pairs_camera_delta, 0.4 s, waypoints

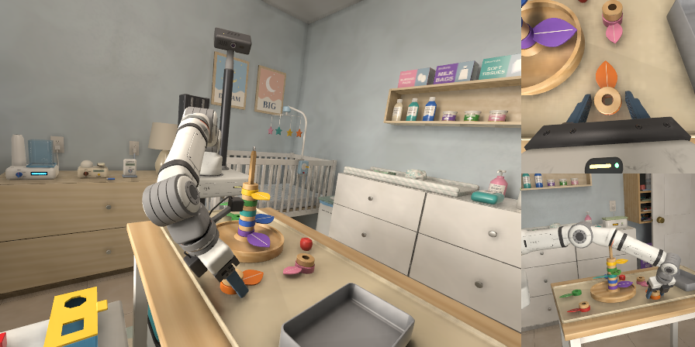R -58 220 488, 37 79 48, 60 19 -78, 62. Base. Camera 320, 10 -98 -16

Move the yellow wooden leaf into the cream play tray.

position x=+4 y=-12 z=+4 rotation rx=+0.0 ry=+0.0 rz=+0.0 grip=+1 | base forward=+0 left=+0 turn_left=+0.0
